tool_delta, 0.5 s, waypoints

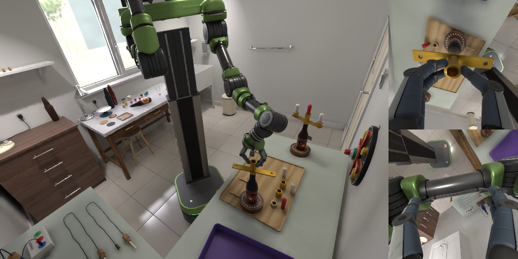R -241 34 902, 0 100 0, 28 0 -96, 126, tips 0 -75 146, 12 74 147, -12 74 147. L 192 594 617, 4 100 1, -91 3 41, 22, tips 0 20 144, 12 -18 146, -12 -19 146. Base. Camera 1662, -7 53 85, 99 13 0

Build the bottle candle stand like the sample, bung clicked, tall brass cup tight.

R500500500500500500500 L500500499497497397508t500504500i500496500m500497500 B500500500
